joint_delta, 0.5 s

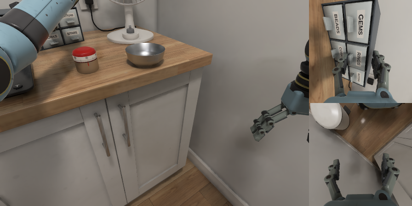R joints 30 0 86 0 -115 0, 507 -241 757, -5 0 -100, 0 100 0, 104. L joints 51 12 61 -46 -66 -34, 722 528 975, 48 80 -37, 20 32 93, 65. Torso joints 389. Camera 161 18 1080, 79 16 -59, 20 -98 0

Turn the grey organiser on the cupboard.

L500500499500500500453
